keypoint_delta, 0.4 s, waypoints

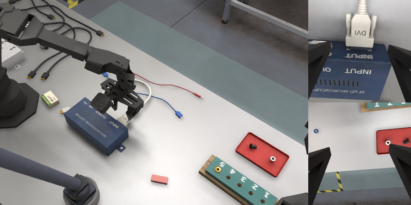R 403 651 344, -1 100 -1, -74 0 67, 66. L -105 828 604, -8 99 -8, 77 1 -64, 64. Camera 900, 0 79 62, 100 0 0

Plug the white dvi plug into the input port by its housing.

R500500500 L508463508
